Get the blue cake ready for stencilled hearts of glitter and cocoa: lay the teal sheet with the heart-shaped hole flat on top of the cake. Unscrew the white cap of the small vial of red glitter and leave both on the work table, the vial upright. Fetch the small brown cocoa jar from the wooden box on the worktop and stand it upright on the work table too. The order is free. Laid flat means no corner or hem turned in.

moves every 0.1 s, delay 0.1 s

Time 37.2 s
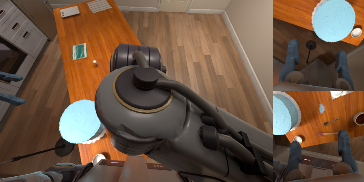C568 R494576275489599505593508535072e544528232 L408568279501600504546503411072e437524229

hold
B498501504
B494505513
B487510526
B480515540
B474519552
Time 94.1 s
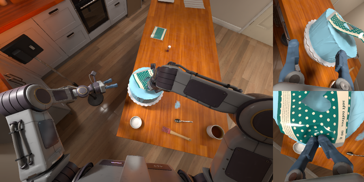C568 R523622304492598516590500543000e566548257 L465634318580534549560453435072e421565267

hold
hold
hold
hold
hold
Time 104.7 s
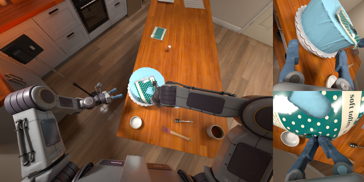C568 R529638287497600506590500545000e573553258 L472643304580534549560453435072e420570268

hold
hold
hold
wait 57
R500497500502500501500
R500494499503500502500
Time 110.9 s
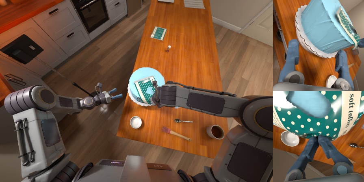C568 R529638287497600506590500545000e574553258 L472643304580534549560453435072e420570268

R500491498505500502500
R501491499505500502528
R501493499
hold
R500499500
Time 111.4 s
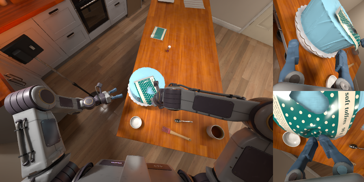C568 R529635286494599512589500545009e577551256 L472643304580534549560453435072e420570268

hold
hold
R500498500
R500487500
R501474501501500501500
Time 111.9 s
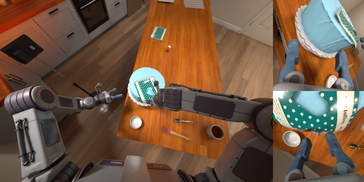C568 R529635286494599512589500545028e577550255 L472643304580534549560453435072e420570268

R507469504503499502500
R515472507506498504500
R525480511510496506500
R533486514514495508500
R537491516517494509500
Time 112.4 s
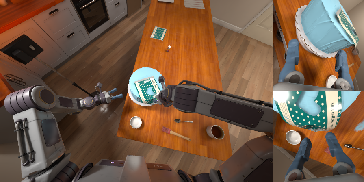C568 R535623289488597520588501547028e588547247 L472643304580534549560453435072e420570268

R539493517518494510500
R540494518518494510500
R540493518518494511500
R540493518518494510500
R538494516517495510500
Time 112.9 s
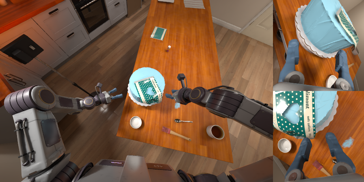C568 R552620297470585543583501556028e610559231 L472643304580534549560453435072e420570268

R527496511512496507500
hold
hold
hold
R500500500
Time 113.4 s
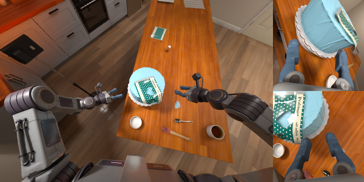C568 R560618300462576552580500560028e615566225 L472643304580534549560453435072e420570268

L501500499501500501500
L505499495506502503500
L510499491513503505500
L514498487518505507500e499506501
L515498486520505508500e495509500
L515498485520505508500e489510498
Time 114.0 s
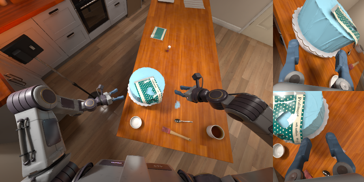C568 R560618300462576552580500560028e615566225 L476642301580532551560468427072e420571269

L514497485520505508500e488513497
L515497485520505507500e491513499
L514497485520505507500e494515500
L515498485520505507500e491517499
L515498485520505508500e490517498
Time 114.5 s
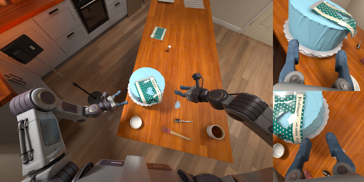C568 R560618300462576552580500560028e615566225 L483641295580525554556499417072e417577268

L515498485520505508500e491518498
L515497486520505508500e495518499
L515497487520505508500e497519499
L515497488520505507500e498520500
L516498489520505507500e500519500
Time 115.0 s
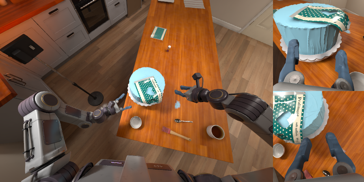C568 R560618300462576552580500560028e615566225 L490640288581519555547534419072e414585268

L517498489520505508500e500518500
L517498490520505508500e500518499
L516498491520505508500e502516500
L516497492520506507500
L517498492520506508500e507512502
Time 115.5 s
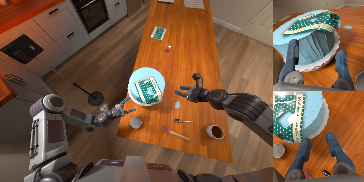C568 R560618300462576552580500560028e615566225 L497639284583513554537560429072e415593268

L518498493520505508500e507514501
L518498493520505508500e507513501
L517498494520505507500
L517498495520505508500
L518498495520505508500
